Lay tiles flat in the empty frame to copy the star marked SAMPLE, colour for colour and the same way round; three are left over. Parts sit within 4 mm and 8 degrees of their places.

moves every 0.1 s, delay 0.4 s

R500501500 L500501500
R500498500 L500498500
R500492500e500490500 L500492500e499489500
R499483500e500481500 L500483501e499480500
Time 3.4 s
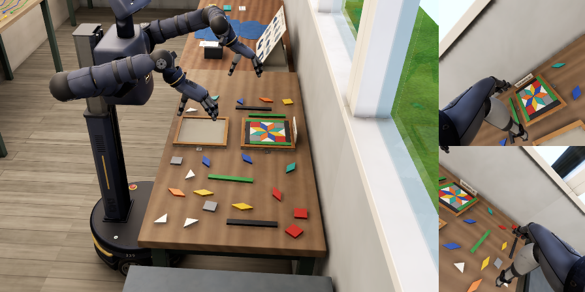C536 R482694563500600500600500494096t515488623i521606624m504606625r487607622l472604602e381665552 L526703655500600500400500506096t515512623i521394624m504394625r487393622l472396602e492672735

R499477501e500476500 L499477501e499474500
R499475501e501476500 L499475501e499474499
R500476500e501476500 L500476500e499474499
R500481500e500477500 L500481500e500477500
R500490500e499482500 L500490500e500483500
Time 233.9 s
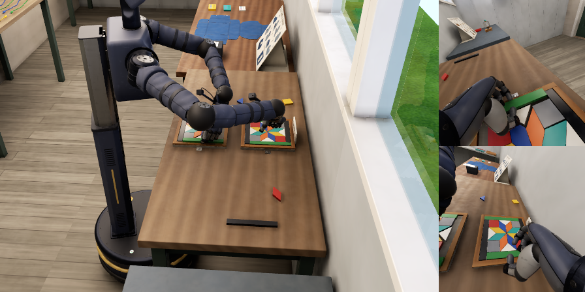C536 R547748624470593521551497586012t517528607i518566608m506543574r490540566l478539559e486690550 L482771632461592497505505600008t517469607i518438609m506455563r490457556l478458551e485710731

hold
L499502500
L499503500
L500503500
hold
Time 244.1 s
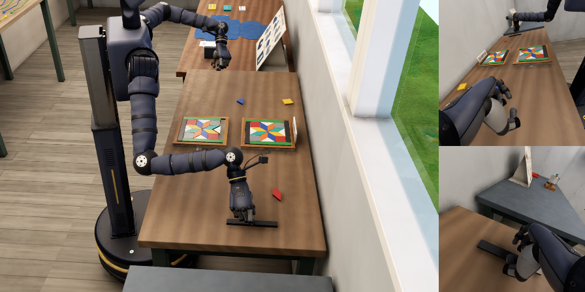C536 R530769514534594494492497400013t517527607i517568608m506543574r490540566l478539559e436741554 L495748758468592478457506590012t517472607i518434608m506457574r490460566l479461559e427689801

Re517528537
Re522527543
Re526523544
Re529517545
Re532512545
R500501500499501500500e534507544
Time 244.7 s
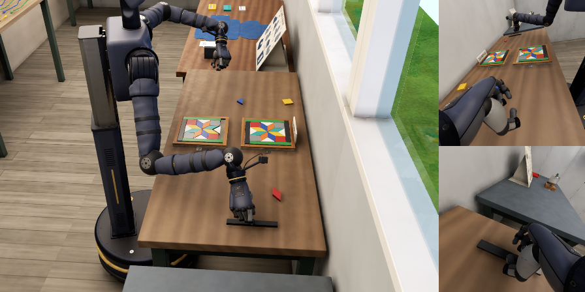C536 R530769514534594495493497400013t517527607i517568608m506543574r490540566l478539559e442751568 L495749758468592478457506590012t517472607i518434608m506457574r490460566l479461559e427689801

Re536502543
Re538496541
Re540490539
Re541485537
Re541480534
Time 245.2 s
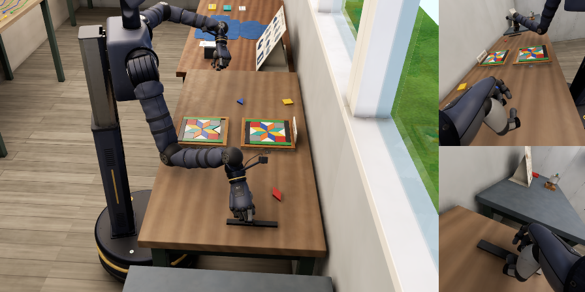C536 R530769514534594495492497400013t517527607i517568608m506543574r490540566l478539559e459756591 L495749758468592478457506590012t517472607i518434608m506457574r490460566l479461559e427689801

R500501499e541475530
Re540470527
Re539466523
Re537463519
Re536459515
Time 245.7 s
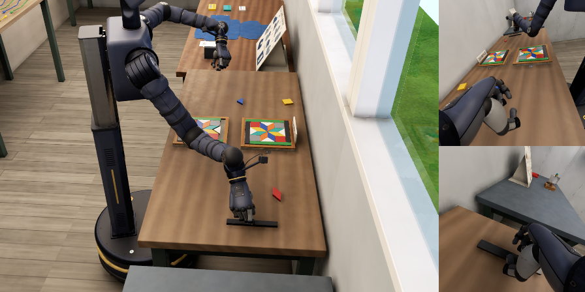C536 R530769514534594494492497400013t517527607i517568608m506543574r490540566l478539559e480748610 L495748758468592478457506590012t517472607i518434608m506457574r490460566l479461559e427689801

Re534456511
Re531454507
R500501501e524460503
Re513476501
hold
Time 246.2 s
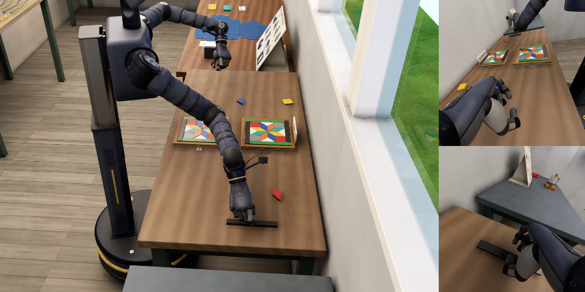C536 R530769514534594494492497400013t517527607i517568608m506543574r490540566l478539559e498729619 L495749758468592478457506590012t517472607i518434608m506457574r490460566l479461559e427689801

hold
hold
R500507501
R500513502
R500516502
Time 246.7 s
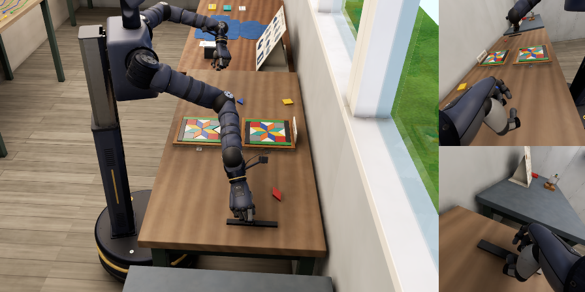C536 R530769514534594494492496400013t517527607i517568608m506543574r490540566l478539559e504718620 L495748758468592478457506590012t517472607i518434608m506457574r490460566l479461559e427689801

R501514501
R501511500
R500507500
R499504500
hold
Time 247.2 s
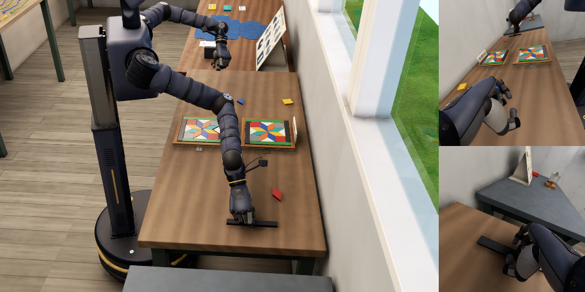C536 R530774515534594494492496400013t517527607i517568608m506543574r490540566l478539559e503721620 L495748758468592478457506590012t517472607i518434608m506457574r490460566l479461559e427689801

hold
hold
Rt500505500i500495500
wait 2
Rt500499500i501495500
Rt500497499i500499499
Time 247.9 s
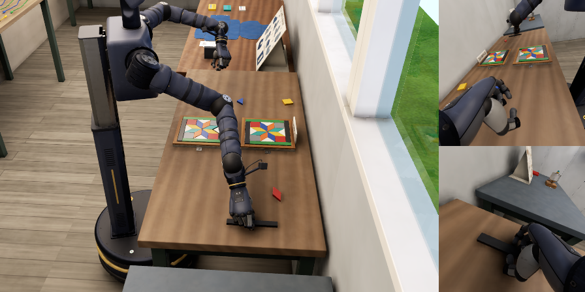C536 R530776515534594494492496400013t517527607i517568608m506543574r490540566l478539559e502722620 L495748758468592478457506590012t517472607i518434608m506457574r490460566l479461559e427689801

Rt500500498i500497498m500500499r500500499l501500499
Rt500503498i500498498m500500497r500500497l501500497
Ri501496499
R500500500t501503499m500500497r500500497
R500496500m500500497r500500497l501500498
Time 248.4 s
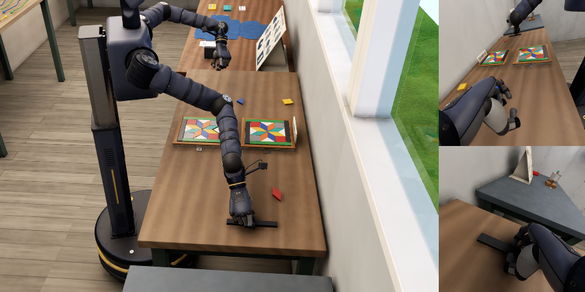C536 R530776515534594494492496400009t517529606i518562608m506543574r490540566l478539559e503722620 L495748758468592478457506590012t517472607i518434608m506457574r490460566l479461559e427689801

R501488499t500501500i500497499m500500497l500501498
R500476499t499501499m500500497r500501498
R499462500l500501499
R500449501m500501498r500501499l500501499
R500451500t500502499i501496498r500501498
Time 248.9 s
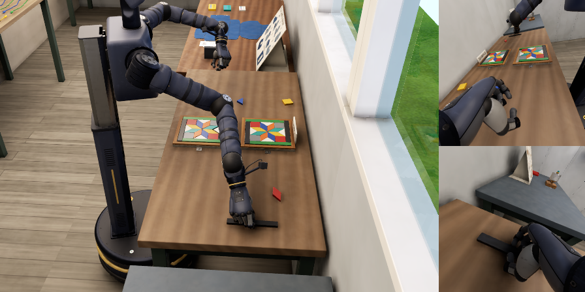C536 R530775515534594494492496400007t518531606i518562608m507543570r490540562l479539556e503721621 L495748758468592478457506590012t517472607i518434608m506457574r490460566l479461559e427689801

R500464500t500503499i501495498m500501498l500501498
R500480500t500504498i501495497m500501498r500501498
R500490499i501494497m500500497r500501498l500501498e505487500
R500496499t500505497m500500498r500501498e503492500
Re501497500
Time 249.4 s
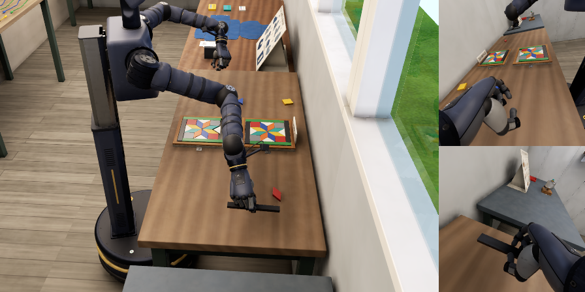C536 R530753515534594494492496400008t517530606i518562608m507544566r490541559l478541554e508710622 L495748758468592478457506590012t517472607i518434608m506457574r490460566l479461559e427689801

Rl500500499
hold
hold
hold
R500500499
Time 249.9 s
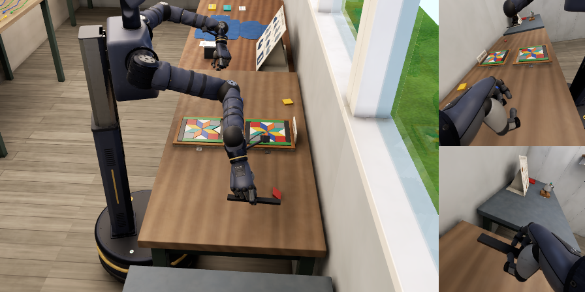C536 R530748515534594494492496400008t517531607i518562608m507545563r490542557l478542551e509708622 L495748758468592478457506590012t517472607i518434608m506457574r490460566l479461559e427689801

R501497498
R502494496500501500500e501499496
R503491495e500503494
R504489493e500503492
R506486493e499505490
R507483494e499505489
R509481495e499505488
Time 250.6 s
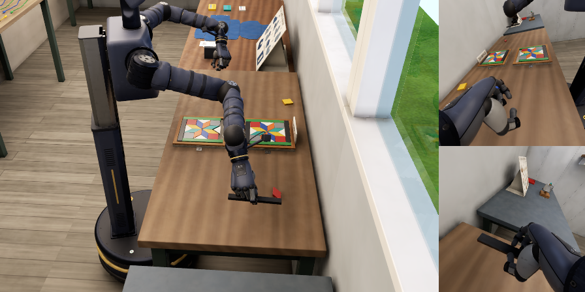C536 R531746513534594494491496400008t517531607i518562608m507545563r490543556l478542551e509708620 L495749758468592478457506590012t517472607i518434608m506457574r490460566l479461559e427689801

R512479496500498500500e498508487
R514477499500497500500e497509485
R516476503500495499500e495511484
R519476507500493499500e494512483
R521477512500492500500e493513482
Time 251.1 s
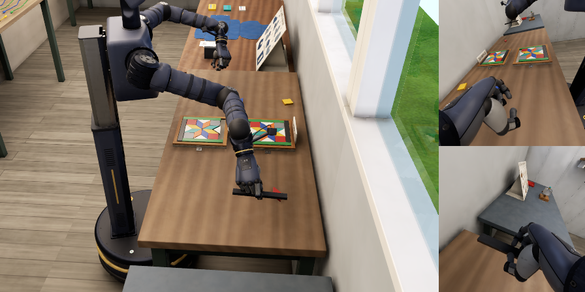C536 R536736510534594494492496400008t517531607i518562608m507545563r490543556l478542551e508713614 L495749758468592478457506590012t517472607i518434608m506457574r490460566l479461559e427689801

R523478517500490500500e492514481
R525480524500488499500e490516480
R527483531500486499500e488518479
R528487539501483500500e485518478
R528493549501480500500e482520478
